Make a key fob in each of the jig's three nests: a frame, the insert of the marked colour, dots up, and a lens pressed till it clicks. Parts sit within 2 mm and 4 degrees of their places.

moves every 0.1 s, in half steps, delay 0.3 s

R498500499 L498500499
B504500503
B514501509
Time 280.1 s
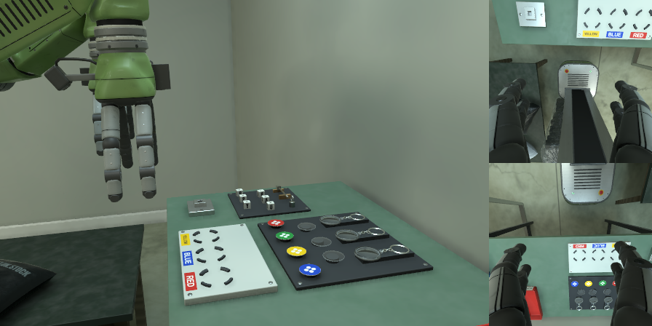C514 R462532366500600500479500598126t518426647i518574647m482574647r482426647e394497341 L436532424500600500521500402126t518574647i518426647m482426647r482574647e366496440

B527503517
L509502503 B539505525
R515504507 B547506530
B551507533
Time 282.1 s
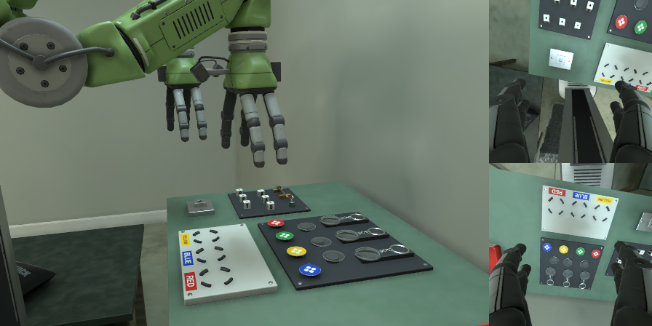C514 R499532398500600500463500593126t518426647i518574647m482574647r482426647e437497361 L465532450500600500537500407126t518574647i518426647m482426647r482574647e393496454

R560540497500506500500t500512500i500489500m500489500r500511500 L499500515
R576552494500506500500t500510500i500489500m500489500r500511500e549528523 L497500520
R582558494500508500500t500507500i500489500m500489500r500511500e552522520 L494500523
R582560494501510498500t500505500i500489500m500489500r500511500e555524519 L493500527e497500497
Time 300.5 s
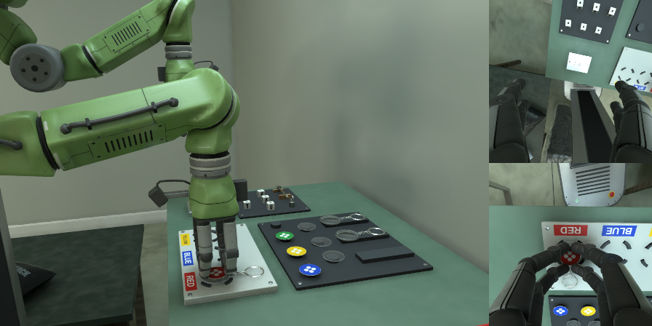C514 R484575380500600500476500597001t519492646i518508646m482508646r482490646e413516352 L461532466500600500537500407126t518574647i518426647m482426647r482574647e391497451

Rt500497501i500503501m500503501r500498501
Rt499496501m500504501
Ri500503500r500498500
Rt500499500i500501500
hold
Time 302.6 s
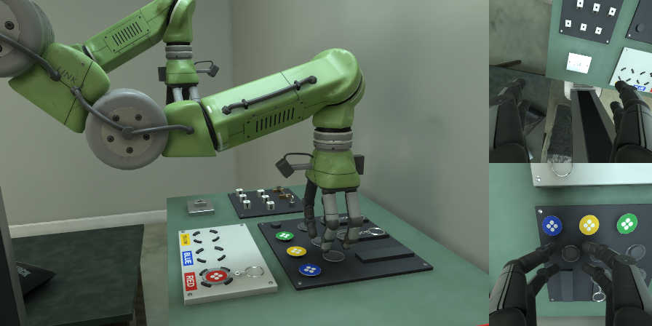C514 R532570393499600500479500598035t519474647i518525647m482525647r482475647e459518369 L461532466500600500537500407126t518574647i518426647m482426647r482574647e391497451

hold
hold
hold
R499510497t500506500i500495500m500495500r500505500
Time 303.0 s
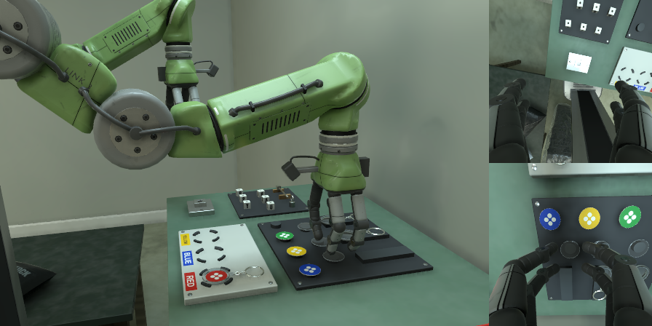C514 R533571393500600500479500598035t519474647i518525647m482525647r482475647e461518369 L461532466500600500537500407126t518574647i518426647m482426647r482574647e391497451

R497518497
R496520499t500506500i500495500m500495500r500505500
R498518499t500506500i500495500m500495500r500505500
R498514499t500506500i500495500m500495500r500505500
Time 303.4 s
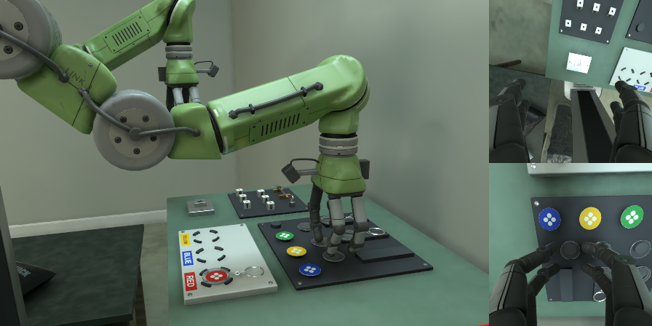C514 R533572393500600500479500598030t519477647i518523647m482523647r482477647e461518369 L461532466500600500537500407126t518574647i518426647m482426647r482574647e391497451

R498506499t500506500i500495500m500495500r500505500
Rt500506500i500495500m500495500r500505500
Rt500505500i500495500m500495500r500505500
Ri500495500m500494500r500505500
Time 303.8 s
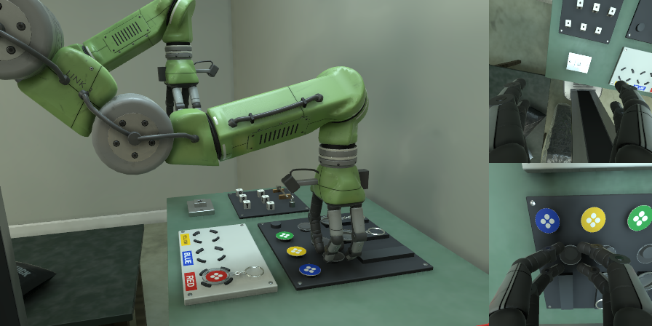C514 R533576393500600500479500598016t519485647i518517647m482517647r482482647e461519369 L461532466500600500537500407126t518574647i518426647m482426647r482574647e391497451

Ri500499499m500498499r500501499
Rt500505498i500494498m500494498r500506498
Rt500505497i500493497m500493497r500506497
Rt500505498r500506498
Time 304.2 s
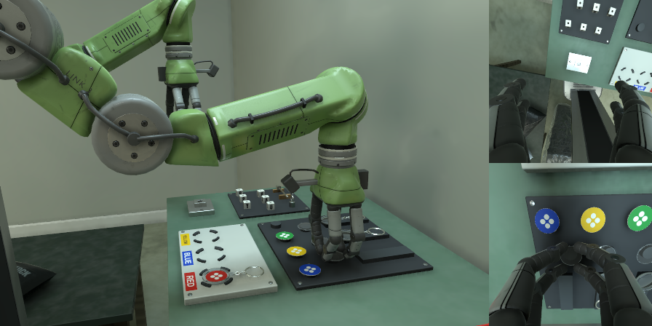C514 R533576393500600500479500598006t519490647i518512647m482511647r482488647e460519369 L461532466500600500537500407126t518574647i518426647m482426647r482574647e391497451

hold
hold
Rt499506498
R494490498m500498499
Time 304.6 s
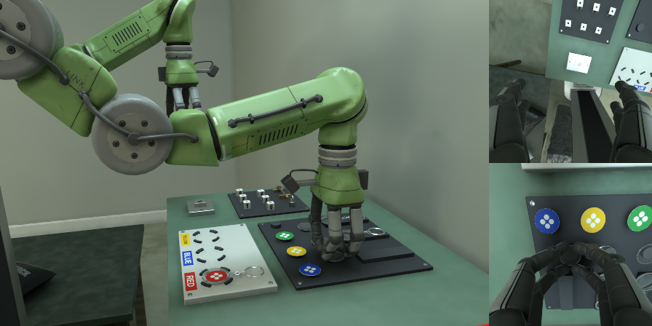C514 R533576393500600500479500598005t519491646i518512646m482507645r482491645e460519369 L461532466500600500537500407126t518574647i518426647m482426647r482574647e391497451

R487472495
R463468490
R430482482
R405494474
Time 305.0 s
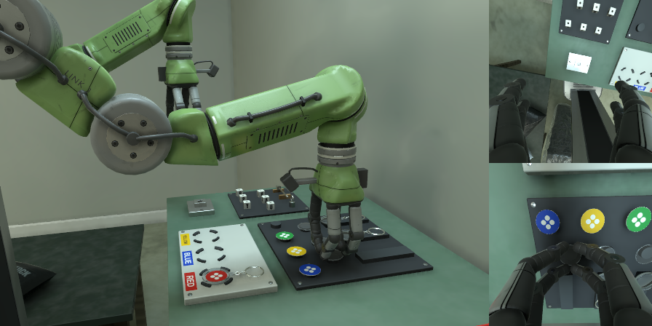C514 R533574393500600500479500598005t520491647i518512646m482507645r482492645e460519369 L461532466500600500537500407126t518574647i518426647m482426647r482574647e391497451

R395500473
R395502473
R396502471
R398502471e403482463 Le500502500
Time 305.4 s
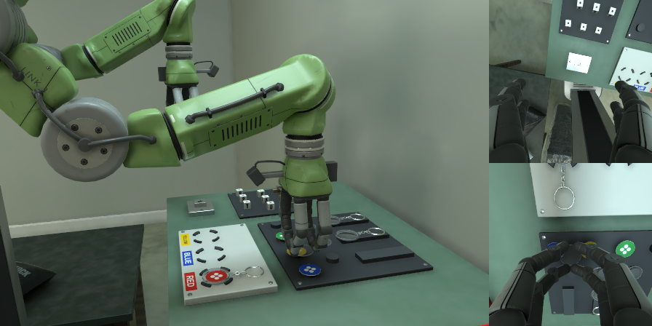C514 R517571389500600500479500598005t520491647i518512646m482507645r482492645e447520365 L461532466500600500537500407126t518574647i518426647m482426647r482574647e391497451

R401504475
R419510479
R446520486
R471520492
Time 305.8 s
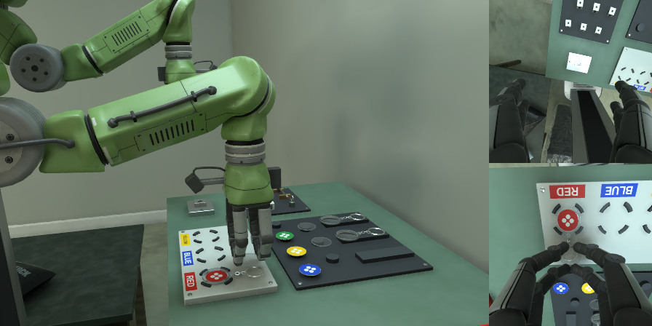C514 R495571383500600500479500598005t520491647i518512646m482507645r482492645e425519357 L461532466500600500537500407126t518574647i518426647m482426647r482574647e391497451

hold
R498502499
hold
hold
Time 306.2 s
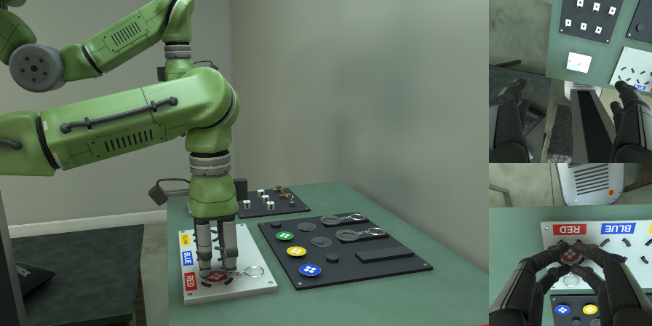C514 R484574380500600500479500598005t520491647i518512646m482507645r482492645e413516352 L461532466500600500537500407126t518574647i518426647m482426647r482574647e391497451

Rt499504498i500494498m500499500r500502500
Rt499500499i500498499m500502501r500498501
R502500501t499495500i500502500m500507502r500494502
Rt499494500i500504500m500508502r500492502
Rt499494500m500507501r500492501
